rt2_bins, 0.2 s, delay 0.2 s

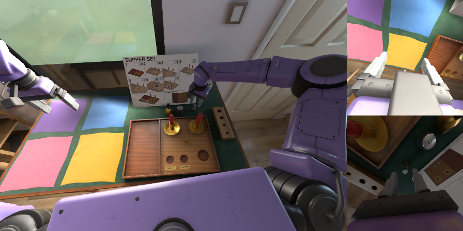R 526 -199 91, 0 0 -100, 65 76 0, 40. L 441 387 265, 0 0 -100, 0 -100 0, 94. Base. Head -8 58. Camera 118 -9 630, 53 -7 -85, -14 -99 0

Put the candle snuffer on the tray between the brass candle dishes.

0 128 128 128 128 128 128 147 128 128 128 128 128 128 0 128 128 128 128 128
